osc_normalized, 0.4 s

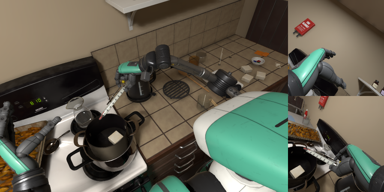R 506 138 344, 21 30 -93, 73 59 35, 10, tips 21 28 124, 15 61 125, 6 45 62, -10 43 56, -22 42 51. L 371 416 497, 75 -64 17, -53 -73 -43, 96, tips 15 12 123, 21 -106 124, 4 -106 125, -13 -107 122, -28 -104 102. Camera -6 273 794, 65 -28 -71, -49 -87 -10

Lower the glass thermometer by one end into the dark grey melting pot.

[-0.003, 0.279, 0.007, -0.024, -0.033, 0.040, 1.00, -0.020, -0.006, 0.008, 0.000, 0.000, 0.000, 0.000, 0.000, 0.000, 0.000, 0.000, 0.000, 0.000, 0.000, 0.000, 0.000, 0.000, 0.000, 0.000, 0.000, 0.000, -1.00, 0.000, 0.000, 0.000, 0.000, 0.000, 0.000, 0.000, 0.000, 0.000, 0.000, 0.000, 0.000, 0.000, 0.000, 0.000]
